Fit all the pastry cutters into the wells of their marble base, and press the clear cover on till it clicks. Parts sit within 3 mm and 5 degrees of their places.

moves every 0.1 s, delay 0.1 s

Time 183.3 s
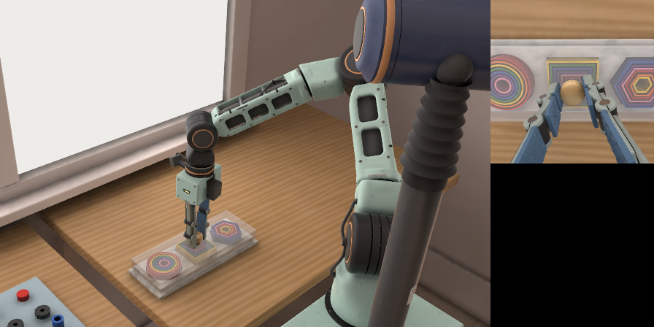C532 R486727529498600501551500586028e567621532

R501509500
R501504500
R500501500
R500498500
hold
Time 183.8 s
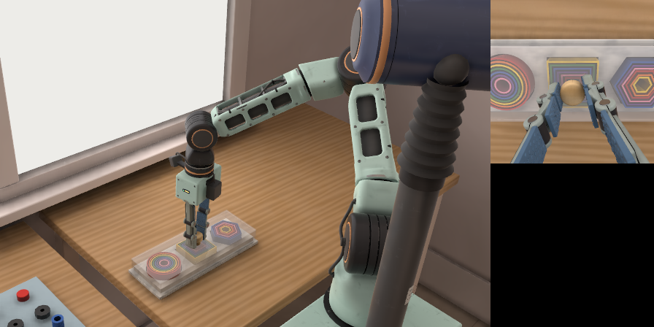C532 R486727529499600501551500586028e567621532

hold
R500499500500500500514
R500499500500500500532
R500492500
R500483500500500500540
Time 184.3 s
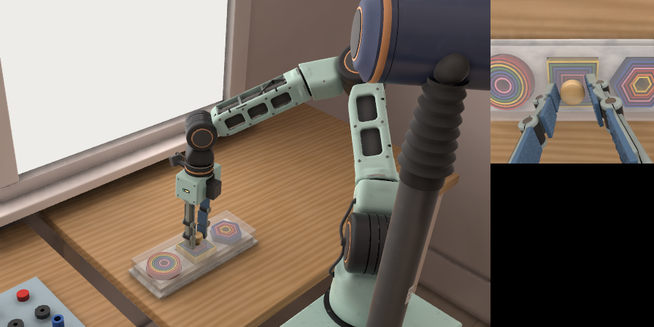C532 R486727529499600501551500586043e567621532

R503470498500500500540
R506462495500500500540
R513458489500500500540
R519459484500500499540e525480482
R522466481499500499532e525483482
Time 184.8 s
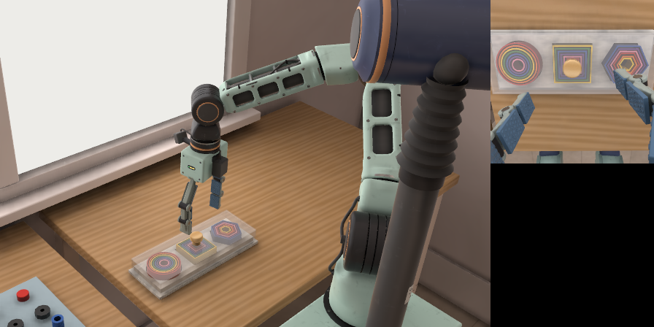C532 R490708526498600502551500586113e573612526

R521475482e523486483
R516485487e517491488
R509492492e509496495
R503497497
R501500499
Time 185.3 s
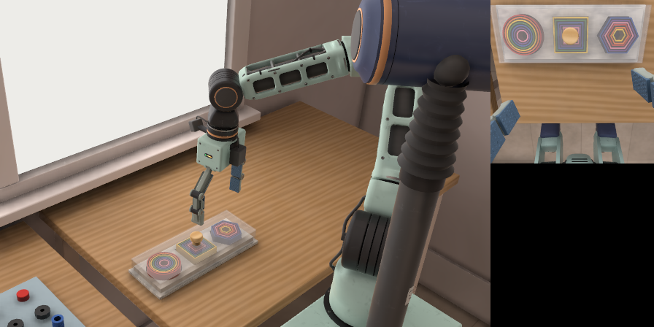C532 R497698519498600501550500586138e584606518

R500501500500500500500
hold
hold
hold
hold
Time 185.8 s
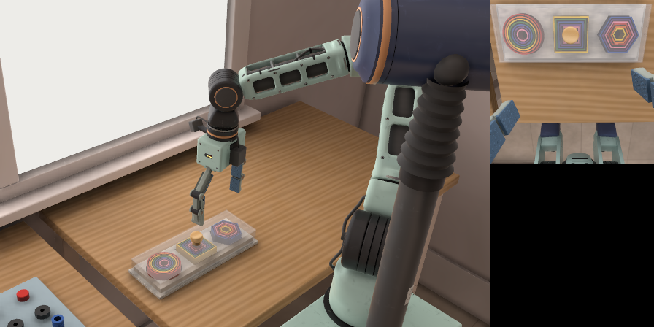C532 R498698519499600501550500586138e584606518

hold
hold
hold
hold
hold
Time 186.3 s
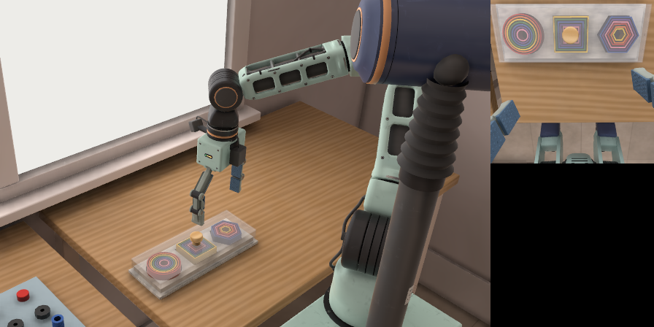C532 R498698519499600501550500586138e584606518

done
